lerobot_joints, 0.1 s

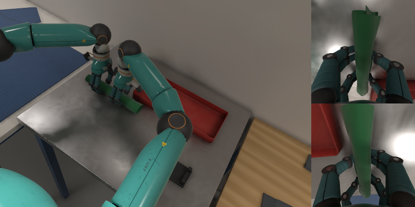R joints 127 40 -77 67 -79 91 67, 606 -21 16, -2 8 -100, -98 18 3, 27, tips 0 -23 144, 12 20 146, -12 21 146. L joints 134 43 -93 64 -66 86 36, 621 67 17, -5 -6 -100, 98 -20 -3, 27, tips 0 22 144, 12 -22 146, -12 -22 146. Torso joints 313. Base. Camera 49 -288 725, 64 15 -75, 39 -91 15
{"right_j1.pos": 126.7, "right_j2.pos": 39.5, "right_j3.pos": -77.2, "right_j4.pos": 67.2, "right_j5.pos": -78.9, "right_j6.pos": 90.7, "right_j7.pos": 66.7, "right_grip.pos": 21, "right_thumb_x.pos": 0.0, "right_thumb_y.pos": -22.9, "right_thumb_z.pos": 144.1, "right_index_x.pos": 11.5, "right_index_y.pos": 20.2, "right_index_z.pos": 145.8, "right_middle_x.pos": -11.5, "right_middle_y.pos": 21.5, "right_middle_z.pos": 146.1, "left_j1.pos": 133.6, "left_j2.pos": 43.3, "left_j3.pos": -93.2, "left_j4.pos": 63.9, "left_j5.pos": -66.4, "left_j6.pos": 85.7, "left_j7.pos": 35.8, "left_grip.pos": 21, "left_thumb_x.pos": 0.0, "left_thumb_y.pos": 22.2, "left_thumb_z.pos": 144.4, "left_index_x.pos": 11.5, "left_index_y.pos": -21.6, "left_index_z.pos": 146.2, "left_middle_x.pos": -11.5, "left_middle_y.pos": -21.9, "left_middle_z.pos": 146.0, "t1.pos": 313.2, "forward.pos": 0.0, "left.pos": 0.0, "turn_left.pos": 0.0}

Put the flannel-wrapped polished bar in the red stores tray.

{"right_j1.pos": 127.1, "right_j2.pos": 39.4, "right_j3.pos": -77.0, "right_j4.pos": 66.6, "right_j5.pos": -78.4, "right_j6.pos": 91.4, "right_j7.pos": 66.4, "right_grip.pos": 9, "right_thumb_x.pos": 0.0, "right_thumb_y.pos": -5.2, "right_thumb_z.pos": 137.9, "right_index_x.pos": 11.5, "right_index_y.pos": 6.6, "right_index_z.pos": 141.2, "right_middle_x.pos": -11.5, "right_middle_y.pos": 7.0, "right_middle_z.pos": 141.9, "left_j1.pos": 134.0, "left_j2.pos": 43.2, "left_j3.pos": -93.0, "left_j4.pos": 63.4, "left_j5.pos": -66.1, "left_j6.pos": 86.4, "left_j7.pos": 35.6, "left_grip.pos": 10, "left_thumb_x.pos": 0.0, "left_thumb_y.pos": 4.6, "left_thumb_z.pos": 138.3, "left_index_x.pos": 11.5, "left_index_y.pos": -7.8, "left_index_z.pos": 141.6, "left_middle_x.pos": -11.5, "left_middle_y.pos": -7.4, "left_middle_z.pos": 141.5, "t1.pos": 313.0, "forward.pos": 0.0, "left.pos": 0.0, "turn_left.pos": 0.0}
